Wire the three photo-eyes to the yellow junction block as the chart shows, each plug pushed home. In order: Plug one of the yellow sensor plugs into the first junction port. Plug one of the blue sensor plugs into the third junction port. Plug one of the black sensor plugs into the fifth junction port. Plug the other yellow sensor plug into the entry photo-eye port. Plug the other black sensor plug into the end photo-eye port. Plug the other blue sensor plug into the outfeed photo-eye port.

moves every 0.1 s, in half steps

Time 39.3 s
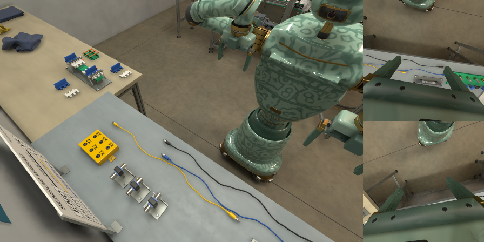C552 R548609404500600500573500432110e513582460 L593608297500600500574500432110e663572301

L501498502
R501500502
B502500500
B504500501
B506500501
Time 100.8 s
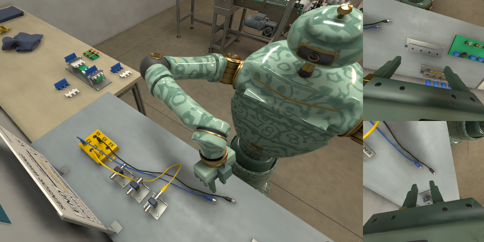C552 R523636287519595476578501563031e475584363 L566608237501600500578500438110e635573249

R536520495500464500500
R537526497500464500500
R534530496500464500500
R530534498502464499500
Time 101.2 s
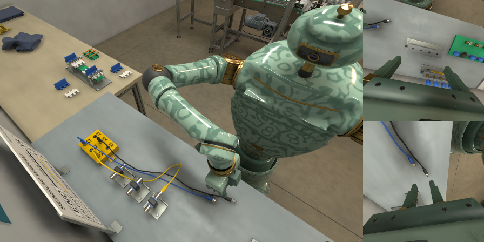C552 R530643286524595482558500582031e477590357 L566608237501600500578500438110e635573249

R530542498502464499500
R526542498500468500500e510530475
R521538498500474500500e510522479
R515530499500482500500e506520486
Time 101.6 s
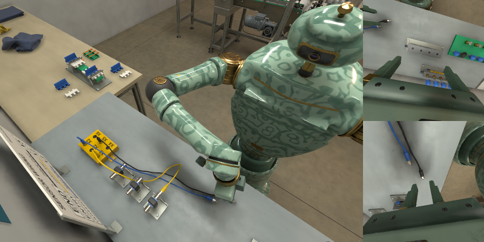C552 R536651286528595489538500592031e479596351 L566608237500600500578500438110e635572249

R509520500500488500500
R504510500500494500500
R503504501
R501500502500498500500
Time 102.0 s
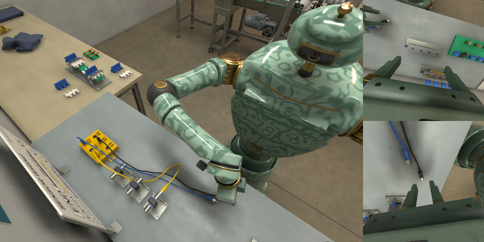C552 R536654286528595490534500594031e479599350 L566608237501600500578500438110e635573249

hold
hold
hold
R500512500500504500500
R497526499500506500500
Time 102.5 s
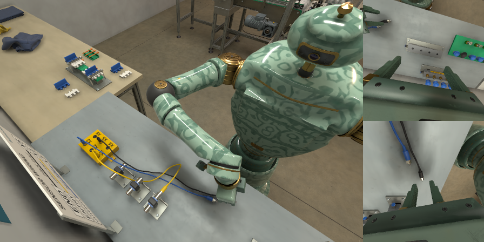C552 R536655285528595490534499594031e479599350 L566608237500600500578500438110e635573249

R495538498500506500500
R495544498500506500500
R497540499
R498530501
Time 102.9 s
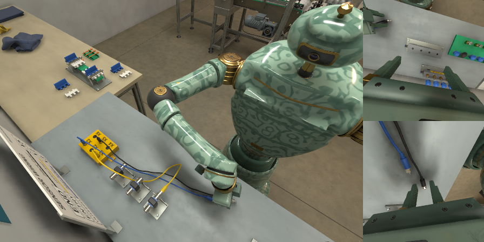C552 R535664285528595489538499593031e479605350 L566608237501600500578500438110e635573249

R501520502
R501512502
hold
hold
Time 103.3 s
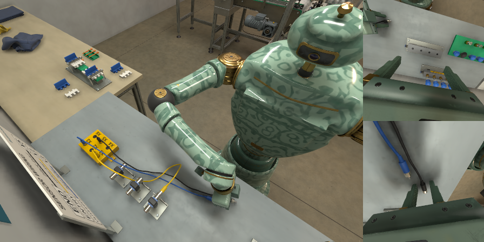C552 R535666285528595489538500593031e479607350 L567608237500600500578500438110e635573249

hold
R500502500501500502469
hold
R502502504500500500500
